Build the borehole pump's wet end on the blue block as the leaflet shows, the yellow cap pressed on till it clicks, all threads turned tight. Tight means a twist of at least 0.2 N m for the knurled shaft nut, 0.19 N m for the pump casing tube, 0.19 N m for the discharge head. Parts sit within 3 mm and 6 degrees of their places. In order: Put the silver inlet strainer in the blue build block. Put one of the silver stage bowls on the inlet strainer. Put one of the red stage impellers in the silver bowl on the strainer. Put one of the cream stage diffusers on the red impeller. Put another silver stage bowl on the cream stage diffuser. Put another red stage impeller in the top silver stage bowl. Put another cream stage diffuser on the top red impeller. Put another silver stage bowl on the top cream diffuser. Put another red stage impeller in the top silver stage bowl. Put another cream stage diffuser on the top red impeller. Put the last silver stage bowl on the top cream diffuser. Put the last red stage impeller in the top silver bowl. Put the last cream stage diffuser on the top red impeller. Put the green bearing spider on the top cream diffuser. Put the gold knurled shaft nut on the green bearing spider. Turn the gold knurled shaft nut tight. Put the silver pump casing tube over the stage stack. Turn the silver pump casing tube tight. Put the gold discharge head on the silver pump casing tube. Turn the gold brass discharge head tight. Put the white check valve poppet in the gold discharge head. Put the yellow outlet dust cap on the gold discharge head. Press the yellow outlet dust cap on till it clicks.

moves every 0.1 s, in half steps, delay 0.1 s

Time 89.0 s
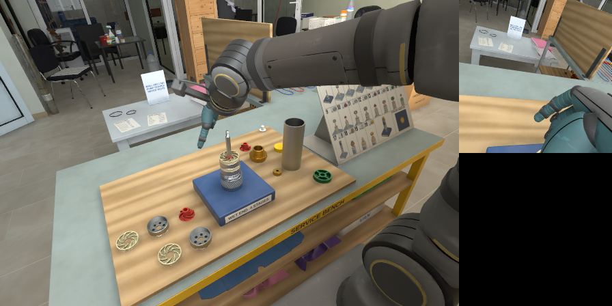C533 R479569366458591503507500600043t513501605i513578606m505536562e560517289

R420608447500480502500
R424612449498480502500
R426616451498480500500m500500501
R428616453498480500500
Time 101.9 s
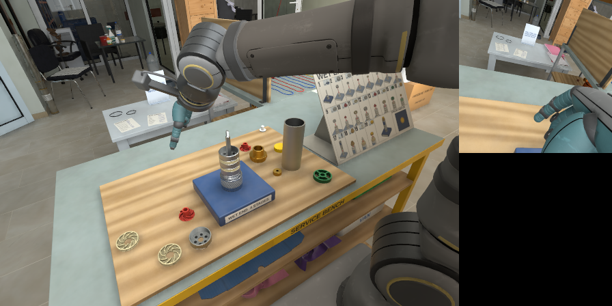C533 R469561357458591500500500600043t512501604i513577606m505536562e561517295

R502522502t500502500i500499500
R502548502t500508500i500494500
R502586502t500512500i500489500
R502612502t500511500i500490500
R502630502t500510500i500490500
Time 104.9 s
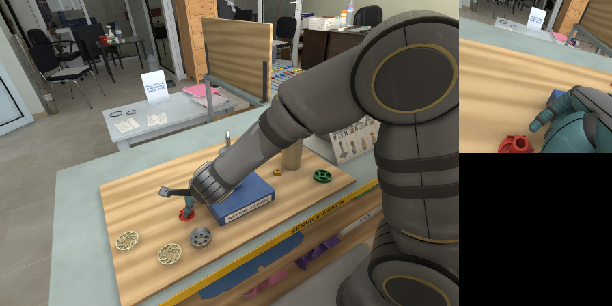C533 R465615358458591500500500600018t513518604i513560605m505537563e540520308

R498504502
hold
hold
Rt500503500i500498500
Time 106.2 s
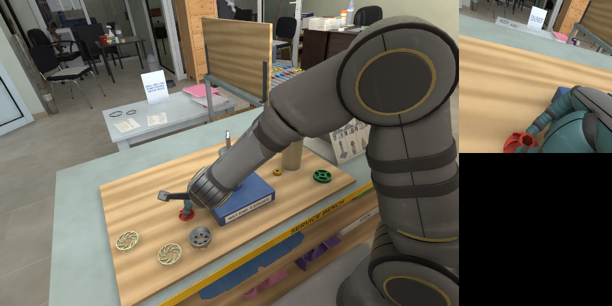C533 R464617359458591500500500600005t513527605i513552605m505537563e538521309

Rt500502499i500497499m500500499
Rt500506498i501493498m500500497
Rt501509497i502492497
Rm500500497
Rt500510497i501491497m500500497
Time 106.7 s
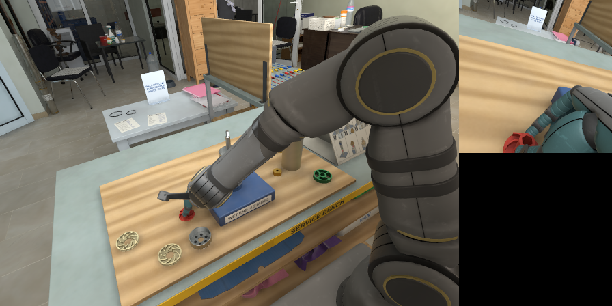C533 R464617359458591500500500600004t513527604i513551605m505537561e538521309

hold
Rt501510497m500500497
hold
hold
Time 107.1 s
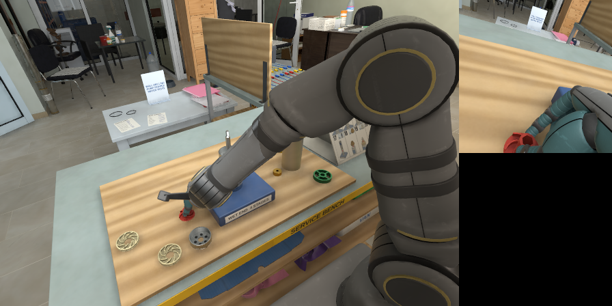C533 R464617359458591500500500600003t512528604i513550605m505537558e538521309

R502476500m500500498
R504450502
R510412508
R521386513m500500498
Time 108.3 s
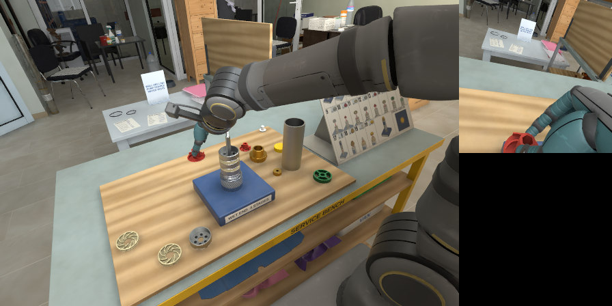C533 R477573366457590501502499600003t513528604i513550605m505537554e561517294

R590452554
R576478545500502500500
R549492530
hold
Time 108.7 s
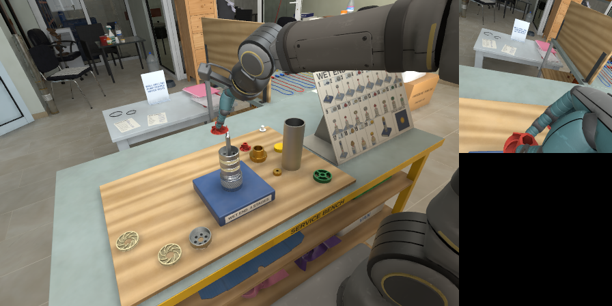C533 R491563374458591501503500600003t513528604i513550605m505537553e568518292

hold
hold
hold
hold
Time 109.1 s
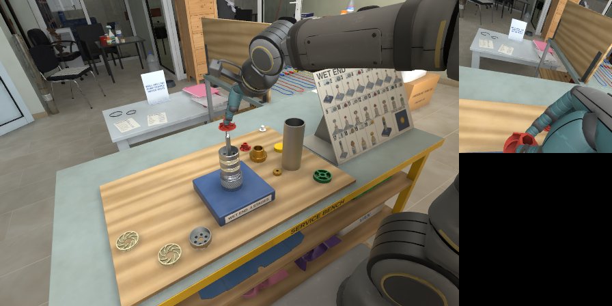C533 R495563376458591502504500600003t513528604i513550605m505537554e569518291

hold
hold
R500502502
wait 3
R498502500500498500500
R498506500
R498516500
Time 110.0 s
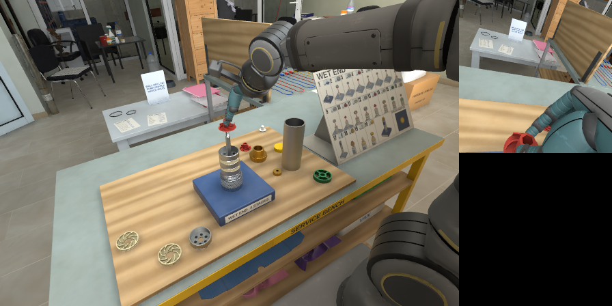C533 R495563376458591502504500600003t513528604i513550605m505537553e569518291

R500524500500498500500
R500532502
R500536502
R500540502
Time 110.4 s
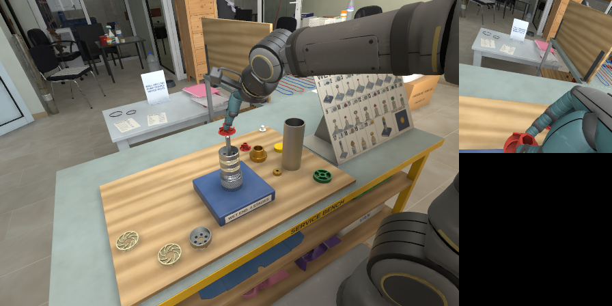C533 R494567376458591501502500600003t513528604i513550605m505537553e568518291

R500544502
R500556502
R500566502
R500564502
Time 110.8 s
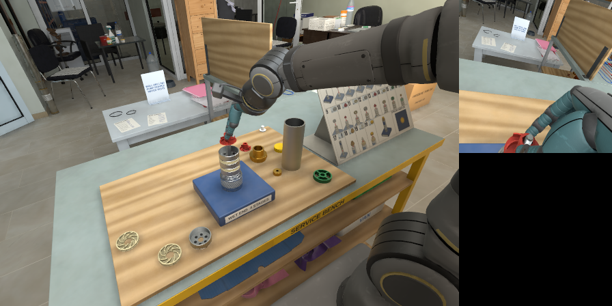C533 R494574376458591501502500600003t513528604i513550605m505537553e567518292

R500552500
R500532500
hold
hold
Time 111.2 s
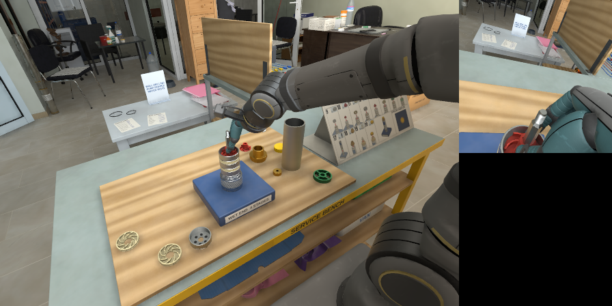C533 R494583376458591501502500600003t513528604i513550605m505537553e565517293

hold
R500500502t501507498i501493498m500501499
R500498502t500502499i500498499m500501500
R500492502t500499500i500501500m500499500
R500484502t500499500i500501500m500499501
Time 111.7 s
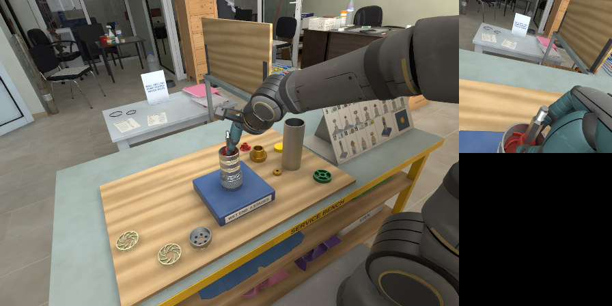C533 R494583376458591501502500600004t513527604i513551605m505538553e565517293

R500466502t500498500i500502500
R500444502t500498500i500502500
R500412500t500494500i500506500m500500501
R496392492t500489500i500511500m500500503
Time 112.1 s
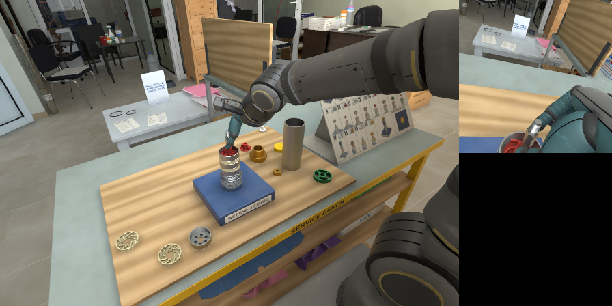C533 R494577376458591501502500600007t512525604i513553605m506537554e566517292

R476406463500496500500t500484500i499515500m500500503
R455444430500492500500t500482500i500518500m500500505
R440496406500490500500t500485500i500515500m500500505
R436538399500488500500m500500505e512504488
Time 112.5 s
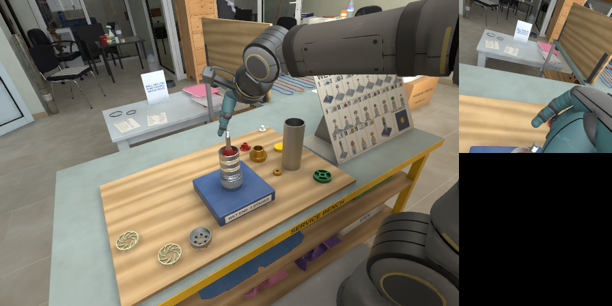C533 R490564369458591500500500600033t512508604i512571606m506536558e569518290

R438570400500488500500
R442588406500488500500
R444600412498488500500
R449608416498490500500
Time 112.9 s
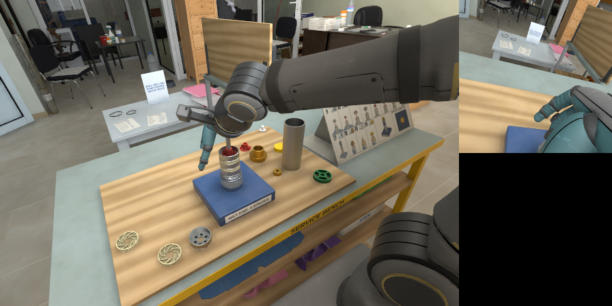C533 R481573355458591499495499600043t512501604i513577605m506536562e570519288

R451612420498490500500
R451614422498490500500
R453612424498488500500
R455608428498488500500
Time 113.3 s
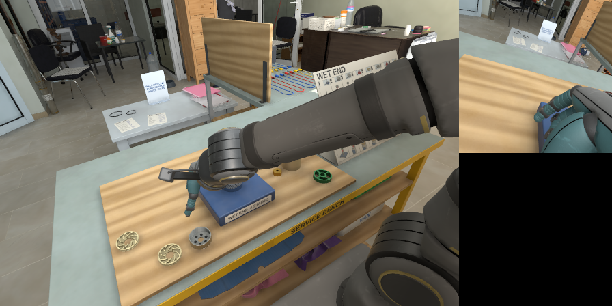C533 R472592340459591496488499599043t512501604i513577605m506536562e563518289

R461592438498490502500
R470570453
R483542471498496502500
hold
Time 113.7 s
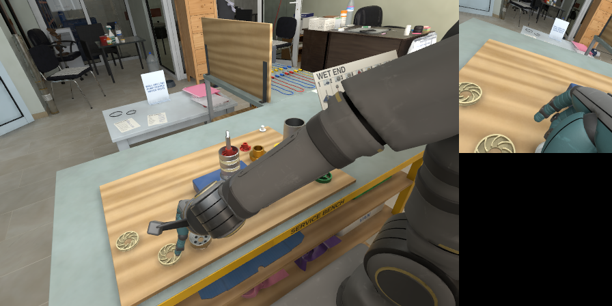C533 R466607330459591493483500599043t512501604i513577605m506536562e553517295

hold
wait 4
R500498504
hold
hold
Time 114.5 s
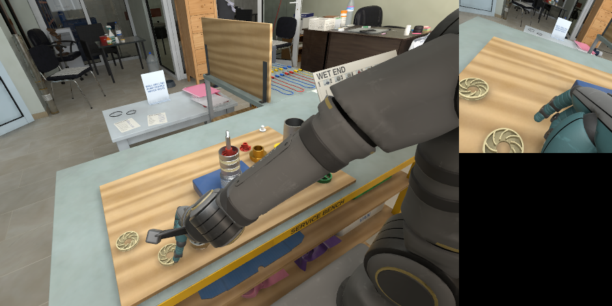C533 R465608329459591493483500598043t512501604i513577605m505536562e551517297

hold
R494512502
R488526502
R480542503
R476550505
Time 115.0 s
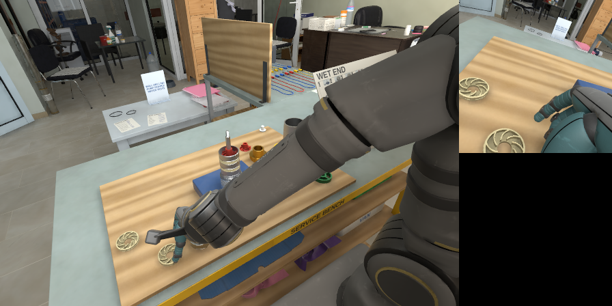C533 R464610329459591493483500598043t512501604i513577605m505536562e549517298

R476548505
R478542505
R486528503
hold
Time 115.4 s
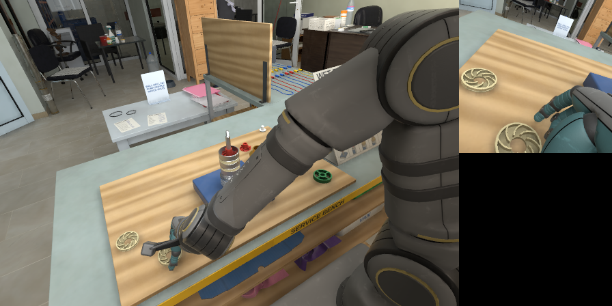C533 R460618330459591493483500599043t512501604i513577605m506536562e541520306

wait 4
Rt501500500
R500498500
hold
hold
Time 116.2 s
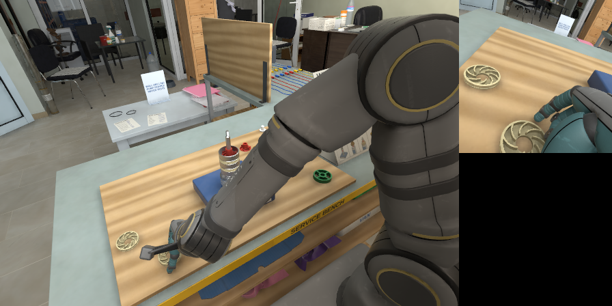C533 R459619330459591492483500598043t513501604i513578605m505536562e539520308

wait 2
Rt500506500i500495500
Rt500512500i500489500
Rt500512500i500489500
Rt500503500i500498500
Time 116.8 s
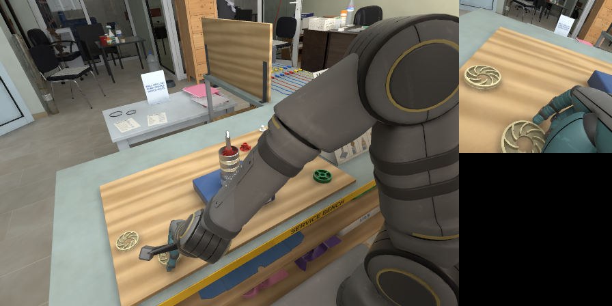C533 R459619330459591493483500598033t513508604i513571606m506536562e539520308

Rt500505500i501495500m500500498
Rt500508500i501492500m500500497
hold
Rt500510499i500490499m500500497
Rt500510499m500500497
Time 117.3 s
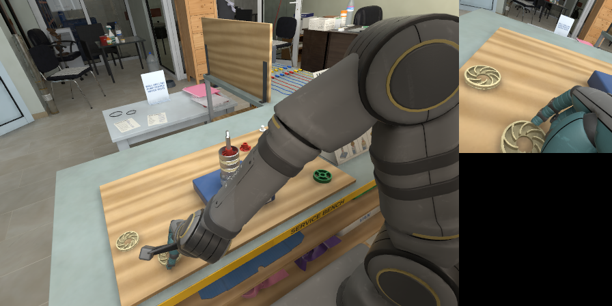C533 R459619330459591492483500598030t513510605i513569606m506537559e539520308

hold
Rm500500497
hold
R500496502
R500480502m500500498
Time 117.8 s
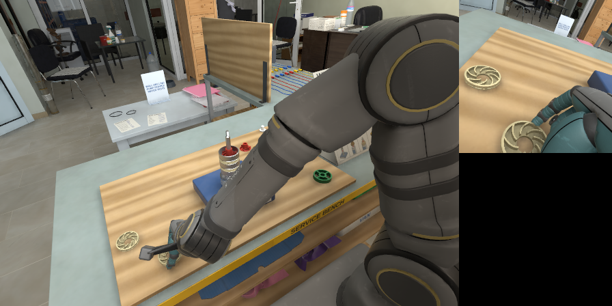C533 R459619330459591492483500598029t513510605i513568606m506537555e539520308

R502456504
R511424514
R519398525
R530382541m500501499
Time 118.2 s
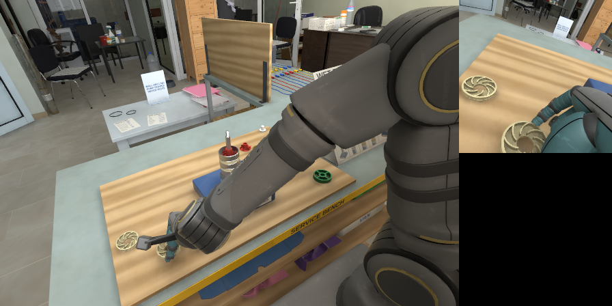C533 R460612331459591493483500599029t513510605i513568606m506537554e543519304

R538378551
R542378556
R544380558500498500500
R547384562
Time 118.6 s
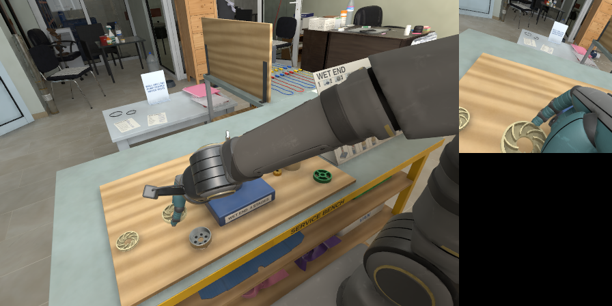C533 R466592339458591493483500599030t513510605i513568606m506538553e557517292

R551390568
R559398576500498500500e548506498
R565410583
R572428593
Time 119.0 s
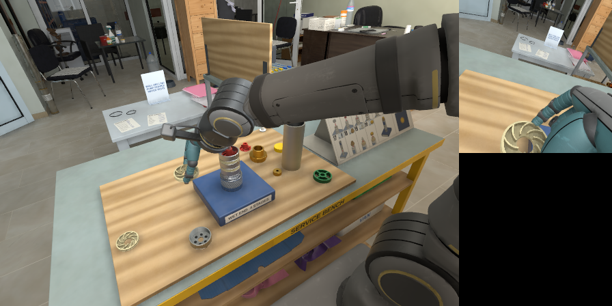C533 R474575350458591493482500598030t513510605i513568605m506538553e566518288

R576446601
R578464607500498500500
R578480605
R568492589
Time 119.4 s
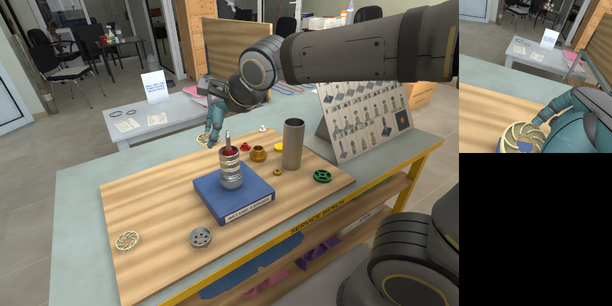C533 R486566365458590492482500598030t513510605i513568605m506538553e570518290

R553500568
R532502543
hold
hold
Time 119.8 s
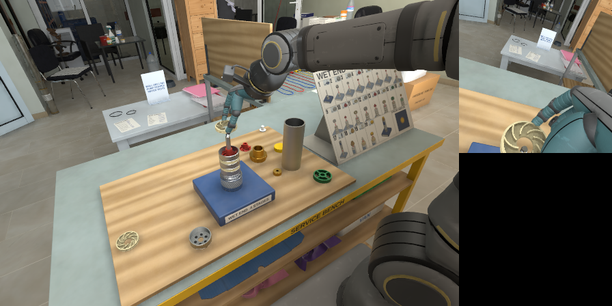C533 R494566376458590492481500598030t513510605i513568605m506538553e570518293

hold
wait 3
R500502500
hold
hold
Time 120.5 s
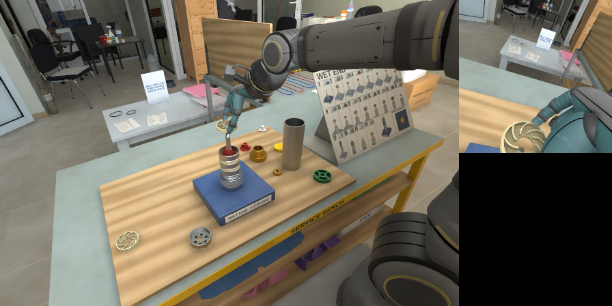C533 R495566376458591492481500598030t513510605i513568605m506538553e570518293

hold
R500502500
R498508500
R498518502
R500530502
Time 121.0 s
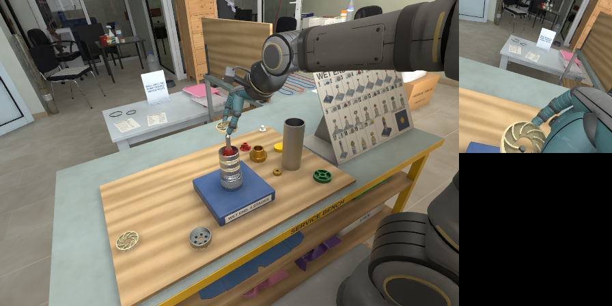C533 R495566376458591492481500598030t513510605i513568605m506538553e570518293

R500550502
R500562502
R500562502
R500550500
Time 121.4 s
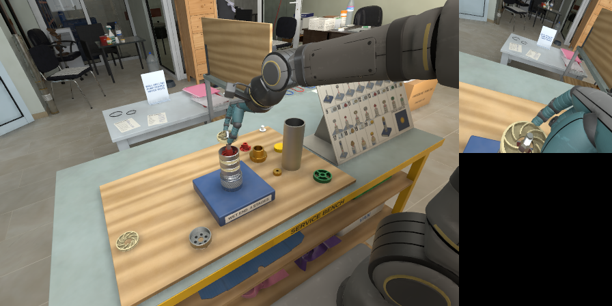C533 R494574376458591492481500598030t513510605i513568605m506538553e569518294

R502530500
R502516500
hold
hold
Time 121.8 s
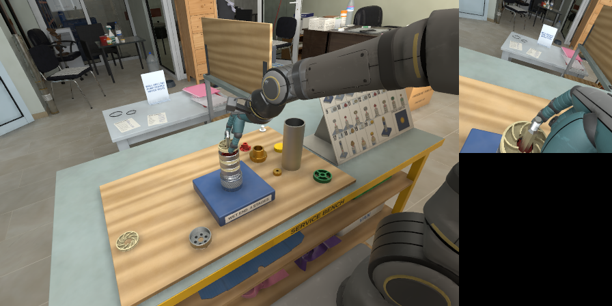C533 R495579376458591492481500598030t513510605i513568605m506538553e568518294

R500500502
hold
R500500502
R500502502
R500504502
R500508502
R500512502
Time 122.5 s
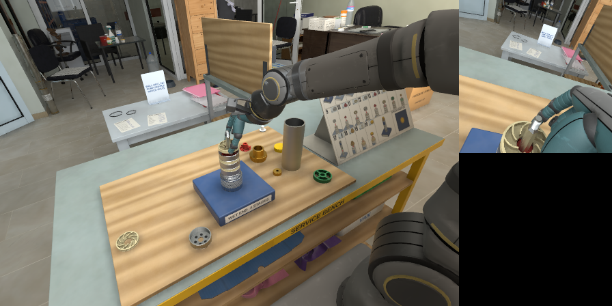C533 R495580376458591492481500598030t513510605i513568605m506538553e567518295

R500514502
R500512502
hold
hold
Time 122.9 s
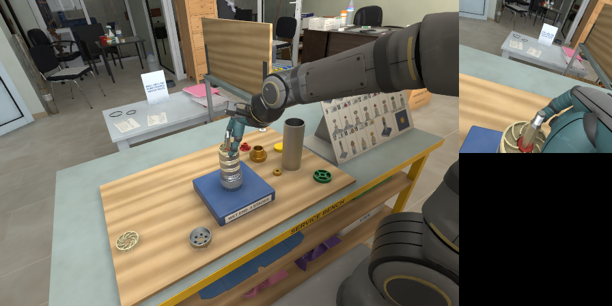C533 R494582376458591492481500598030t513510605i513568605m506538553e567517295

hold
Rt501508499i501493499
R500498502t500503500i500498500
R500496502t500499500i500501500
R500494502t500498500i500501500
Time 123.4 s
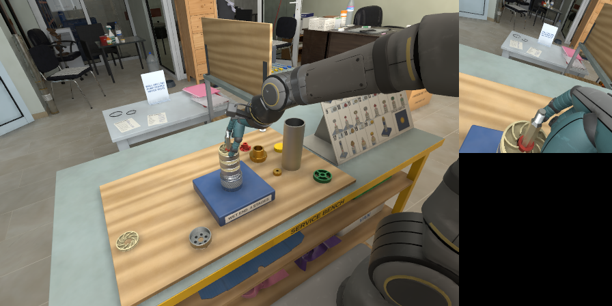C533 R494582376458591492481500598030t513510605i513569605m506538553e567517295

R500488502t500498500i500501500
R500478502t500498500i500502500
R500460502t500495500i500505500m500500501
R500440500t500493500i500507500m500499505
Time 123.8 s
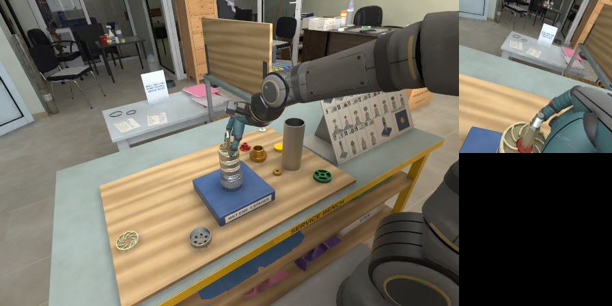C533 R494580376458591492481500598033t513508605i513571605m506538553e567517295

R500416500m500500505
R500398500m500500505
R502402502m500500505
R502418502
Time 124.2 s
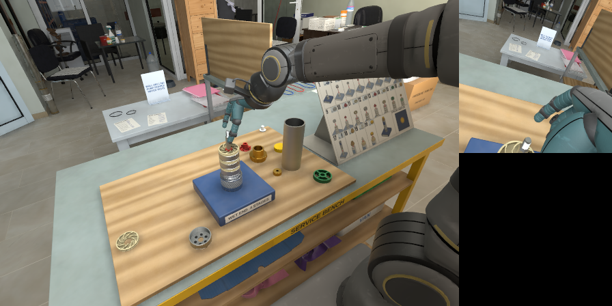C533 R494569376458591492481500598043t513501605i512577605m506537558e569518293

R500448502m500500503
hold
hold
hold
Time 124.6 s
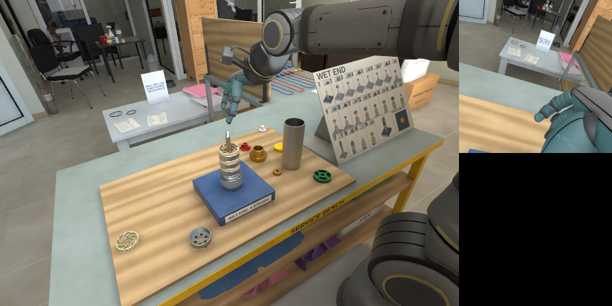C533 R494558376458591492481500598044t513501605i512578605m506537562e569518292

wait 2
R498502494498496498500
R491508480496486496500
R480512457494470492500e498500498
R467518433494452490500e492498494
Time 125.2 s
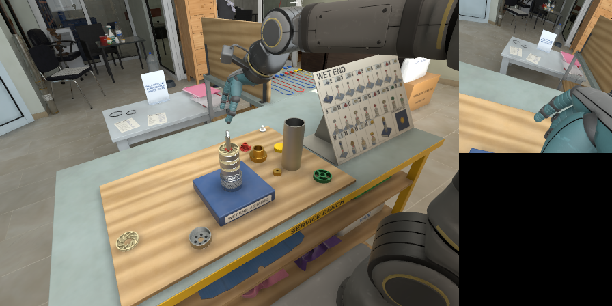C533 R494558375459591490479501598044t513501605i512578605m506537562e569518293

R456518410494434490500e484498491
R450516396494420494500e482498489
R446508390496414500500e480498491
R448500394498414508500e480498493
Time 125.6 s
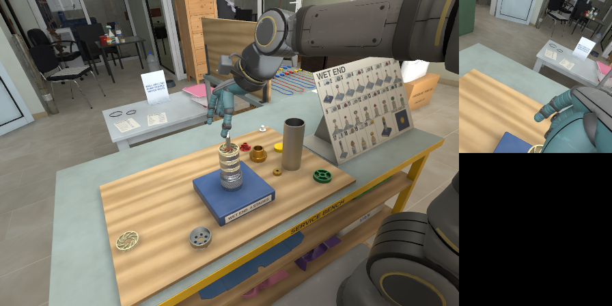C533 R488561362470592476450506586044t513501605i512578605m506537562e568518291

R454494408500424512500e482498495
R465492429501440514500e486500495
R476492455500462512500e490500498
R487496479500480508500
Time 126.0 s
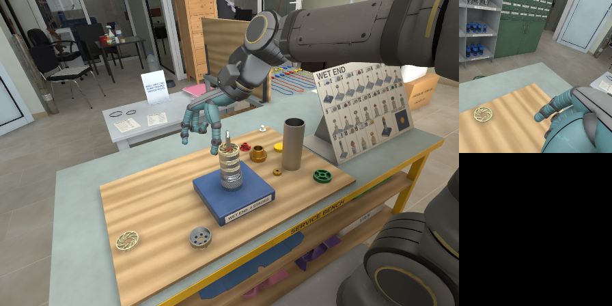C533 R481561346479591465418503557044t513501605i512578605m506537562e565517290

hold
hold
hold
hold
